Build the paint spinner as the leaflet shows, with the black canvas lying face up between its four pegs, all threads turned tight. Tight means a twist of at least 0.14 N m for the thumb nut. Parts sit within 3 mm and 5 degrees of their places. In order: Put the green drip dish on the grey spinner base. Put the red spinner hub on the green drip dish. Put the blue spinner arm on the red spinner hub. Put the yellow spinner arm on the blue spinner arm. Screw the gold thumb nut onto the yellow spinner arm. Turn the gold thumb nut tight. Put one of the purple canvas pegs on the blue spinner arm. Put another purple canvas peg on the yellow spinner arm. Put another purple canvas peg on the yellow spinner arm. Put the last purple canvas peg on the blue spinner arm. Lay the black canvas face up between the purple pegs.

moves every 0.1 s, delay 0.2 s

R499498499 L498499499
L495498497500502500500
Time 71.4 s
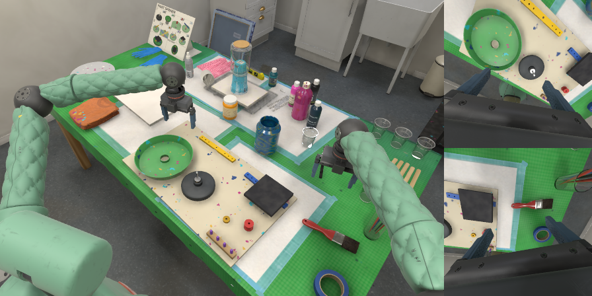C546 R589700400500600500592500461110e582632273 L453693466500600500592500461110e329656450

L490498494500505500491
L480499489500509500500
L469499482500515500491
L461498477500520499500
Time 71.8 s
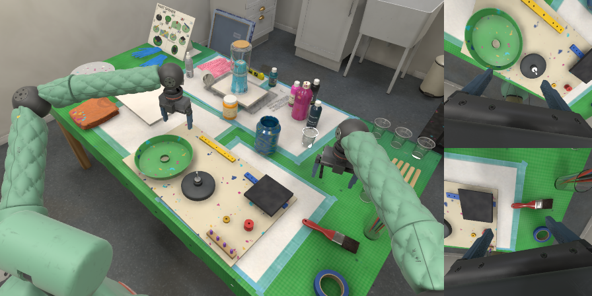C546 R589700400500600500592500461110e582632273 L450692464499600500590500456101e327656450

R498498499 L454499473500523500491e461511491
L452499472500524500500e460511489
L452499471499525500491e459514488
L451499471499525500500e459516486
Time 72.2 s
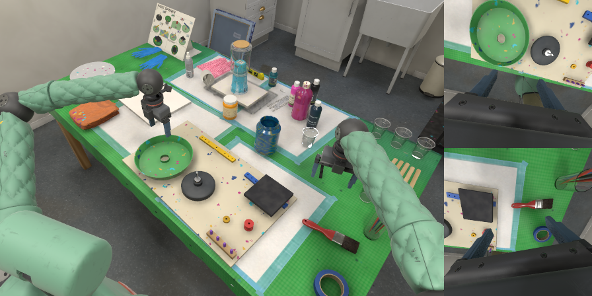C546 R588700400500600500592500461110e582632273 L433693454500600501573500431083e311660446

L451499472500525501492e461516485
L451499471500525501500e461516483
L454499472499523500494e463517482
L459499476499521500500e467515482
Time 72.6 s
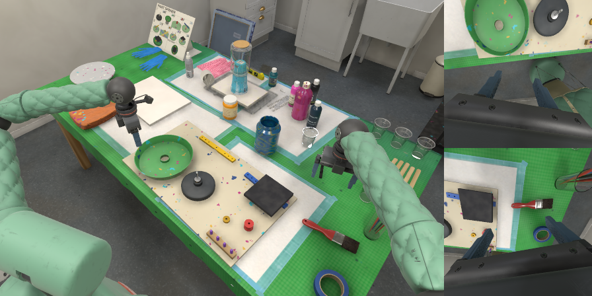C546 R589700400500600500592500461110e582632273 L412693442500600501541501409066e291666439

L465499479500518500497
L471498483500515501500
L477499487499512501500
L484499490499508500500
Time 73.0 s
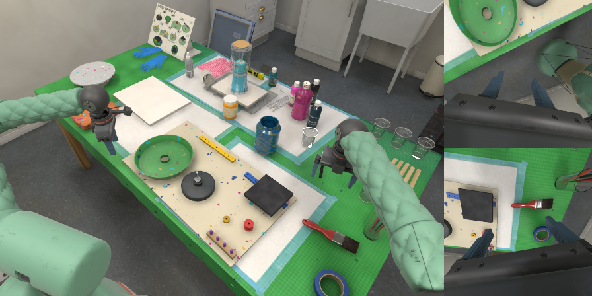C546 R588700400500600500592500461110e582632274 L394693431500600501510501400057e273673429

L489499493500505500500
L494499496500503500500
L497499498
hold
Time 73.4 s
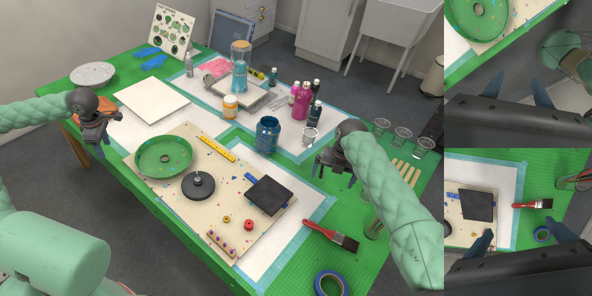C546 R588700400500600500592500461110e582632274 L389693428501600500501500400057e268675426

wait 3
L499498499
L499498498
L499498498
hold
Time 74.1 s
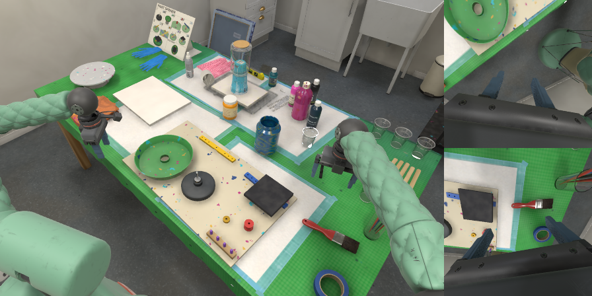C546 R588700400500600500592500461110e582632274 L389692428500600500501500400057e268675426

hold
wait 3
R500498498
R501498496500501500500
R501498494
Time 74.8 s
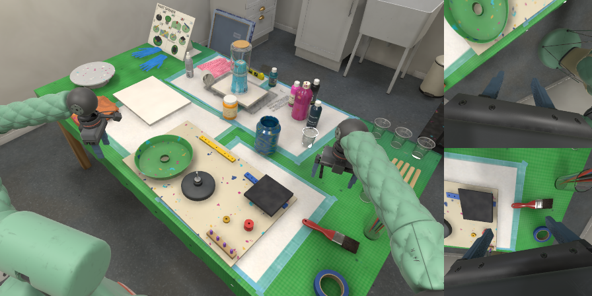C546 R589700400500600500592500461110e582632273 L389692428500600500501500400057e268675426

R502498493501502500500
R503497493501502500500
R503497492501502500500e499499500
R503498490500502501500e499499498
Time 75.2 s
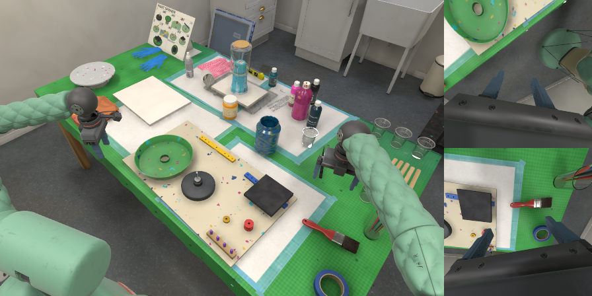C546 R590699398500600501591501459110e583633271 L389692428500600500501500400057e268675426

R504498489500503501500e500500497
R505498489501503500500
R504498488501503500500
R504498486501503501500
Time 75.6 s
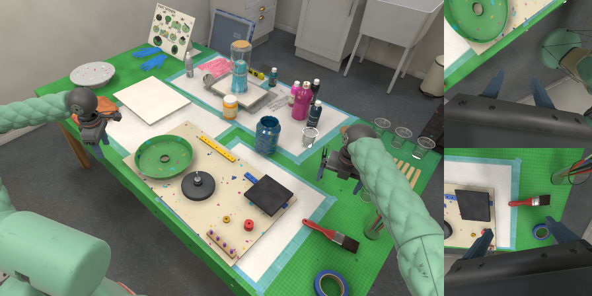C546 R592699393499600502589502455110e583634266 L389692428500600500501500400057e268675426

R505498486501504501500e500502493
R505500485501504501500e499501493
R504499485501504501500e501503491
R504500484501504501500e502505491
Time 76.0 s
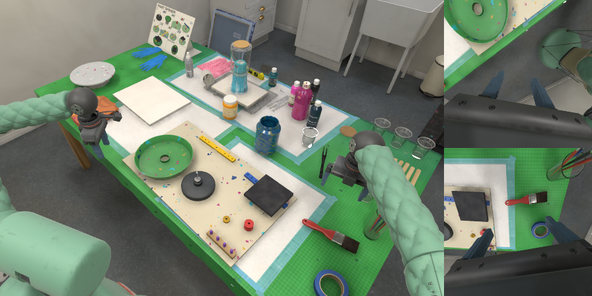C546 R594699388498600503587504451110e583636261 L389692428500600500501500400057e268675426

R504500483501504502500e501506490
R504501483501504502500e501507488
R503502483501504502500
R502502483501505502500
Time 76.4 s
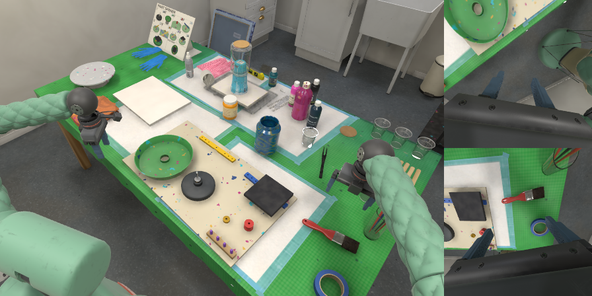C546 R597700381495600505583507445110e584640252 L389692428500600500501500400057e268675426

R502504483501505502500e502509489
R502504483501505502500e501508489
R500504483501504503500e502511489
R499506484501504503500e502512488
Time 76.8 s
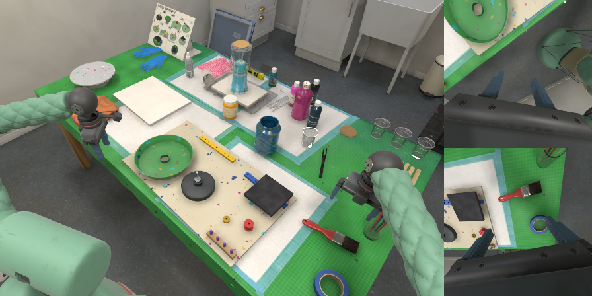C546 R598702374492599507579510440110e585644246 L389692428500600500501500400057e268675426

R499506485501504503500
R498507486501504503500
R496508487501504503500
R494509487501504504500
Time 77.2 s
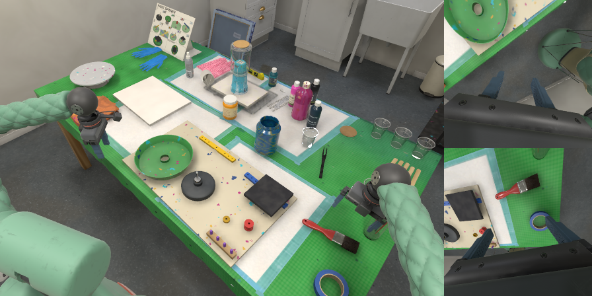C546 R598706367488599510574516435110e586653236 L389692428500600500501500400057e268675426

R493509488502504504500
R492510490502504504500
R491511492501503505500
R490510493501502505500e505521496 L498499500
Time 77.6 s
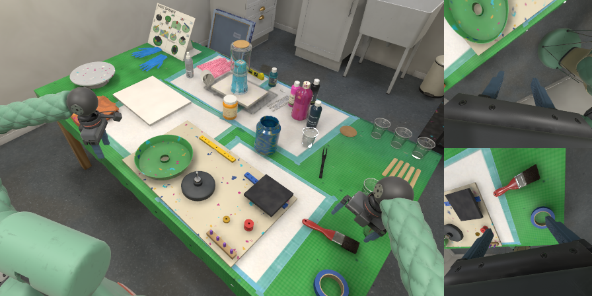C546 R596710363483598513570521431110e587661231 L389692428500600500501500400057e268675426

R488510495501502504500e506524497
R486511496501502504500e506525498
R485511498501502505500e507528500
R483510500501501505500e508531502
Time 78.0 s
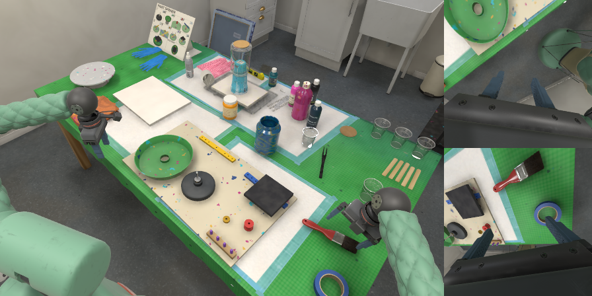C546 R591716361476596516565528429110e588672227 L389692428500600500501500400057e268675426

R482510501501501504500e508532504
R481510503501501504500e508532505
R479508504501500504500e508532507
R477507506501499504500e509534510
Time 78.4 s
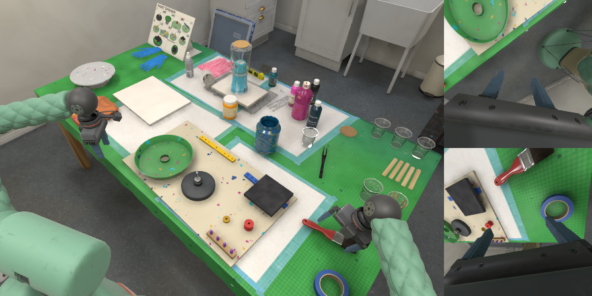C546 R585721361471594518561533428110e590680226 L389692428500600500501500400057e268675426

R476507507501499504500e510537513
R475506508501499504500e509534516
R473505510501498504500e509532518
R473504510501498504500
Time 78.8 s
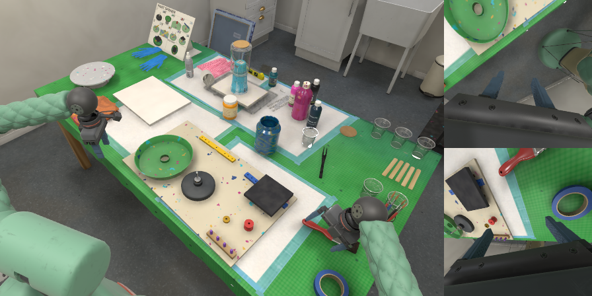C546 R574725365464591519560538430110e593693229 L389692428500600500501500400057e268675426

R471502511501498503500
R471501511500497503500e508526524 Le503500502
R471501511500497503500
R465499512500496503500
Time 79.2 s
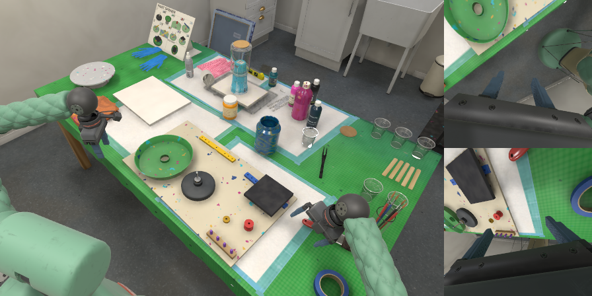C546 R564727369460589519560542432110e595701235 L389692428500600500501500400057e268675426

R466498512500496502500e508520530
R469497511500496501500e507514527
R469496510500496500500e506512530
R468496509500496500500e506511529
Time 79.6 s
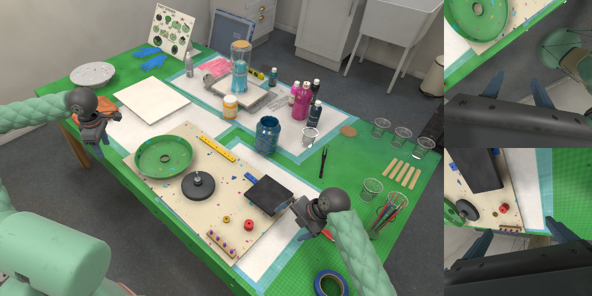C546 R549727375455588516563544435110e599710247 L389692428500600500501500400057e268675426

R467495509500496500500e505508532
R467494508500495500500e505508531
R468493507500495499500e504503532
R469494506500496499500e503503532
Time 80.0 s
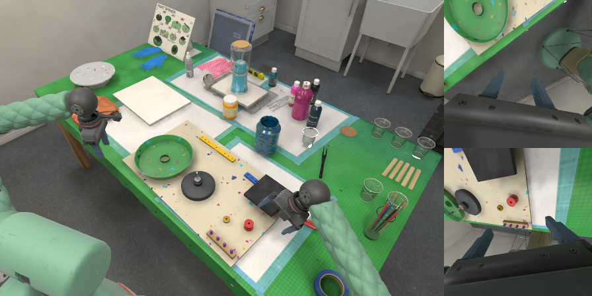C546 R535725380455588513567543440110e601713259 L389692428500600500501500400057e268675426

R469493505500496499500e502500533
R470493504499496498500e503497530
R471493503499496497500e502495532
R471493502500495497500e501493531
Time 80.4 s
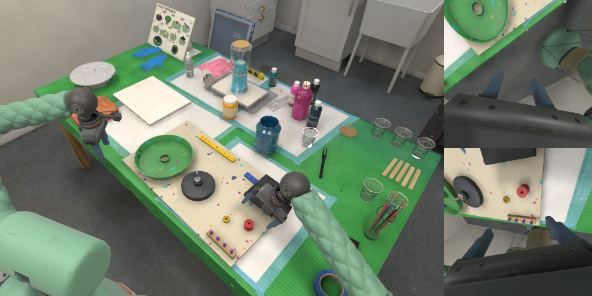C546 R522723382456589509572541444110e602712271 L388692428500600500501500400057e268675426

R473493501500495497500e500492530
R473493500500496496500e500489529
R475495499500497496500e499489527
R476494498499497496500e499489527
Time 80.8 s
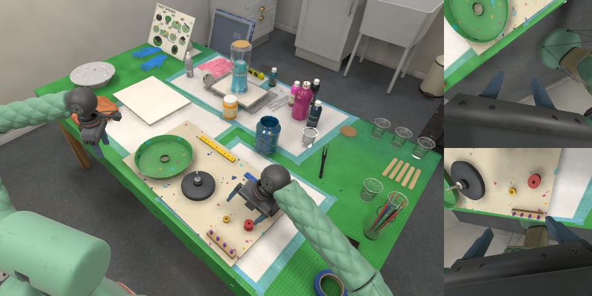C546 R511721383460591506577537448110e603709280 L388692428500600500501500400057e268675426

R477494498499496496500e498487527 Le503500502
R479495497500496496500e497486525 Le503501502
R480495496500497495500e497485523
R481495496500498495500e497485522
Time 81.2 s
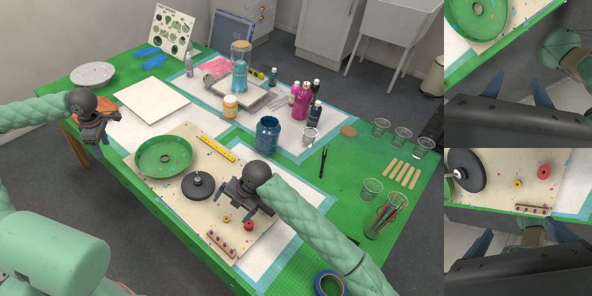C546 R500719383467594503582531453110e602701293 L388692428500600500501500400057e268675426

R483496496500497495500e495485523
R484497495499497495500e496485521
R485497494499498495500e495482519
R487497495500498496500e495485516
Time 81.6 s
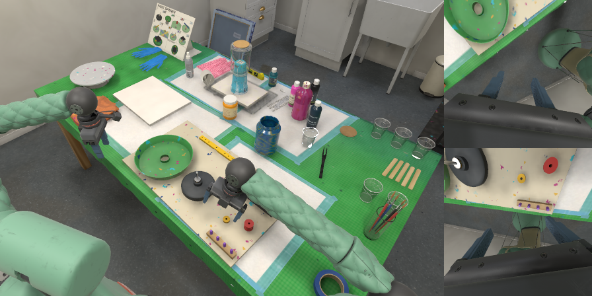C546 R492718381474597501587524456110e600693302 L388692428500600500501500400057e268675426

R488497495500498496500e495485515
R489497494500498495500e495484515
R490497494500499495500e495485514
R491498495500499495500e495485513
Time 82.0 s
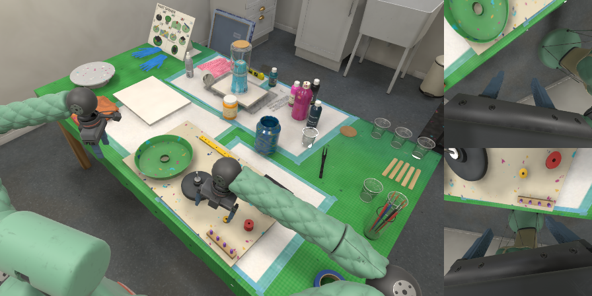C546 R487717380480598500589518458110e599688307 L388692428500600500501500400057e268675426

R492498495500499495500e495485512
R493498495500499496500e495486510
R493499495500499496500e496486509
R494499495500499496500e495488510
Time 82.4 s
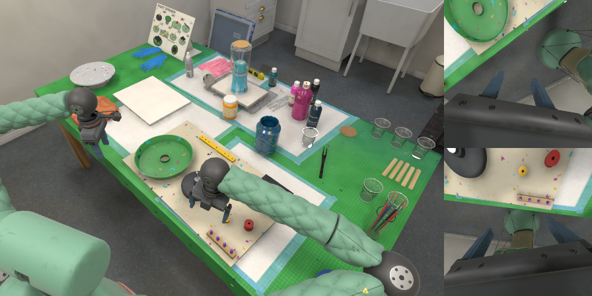C546 R484717378488599500591511459110e596680312 L388692428501600500501500400057e268675426

R496498495500499497500e496491507
R496498496500499497500e496491507
R497499496501500497500e496492506
R497499496501500497500e496492506
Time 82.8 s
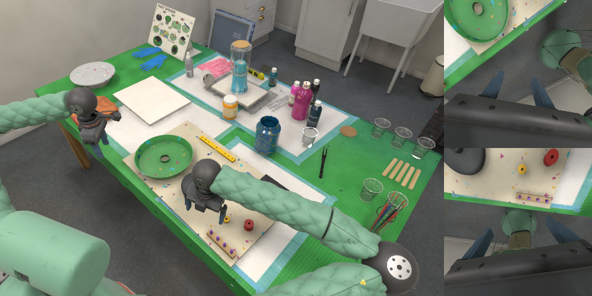C546 R481717376493600499592506461110e594673315 L388692428501600500501500400057e268675426

R498499496500500497500e496492506
R498499496e497494504
R498499497500500499500
R499498497500499498500
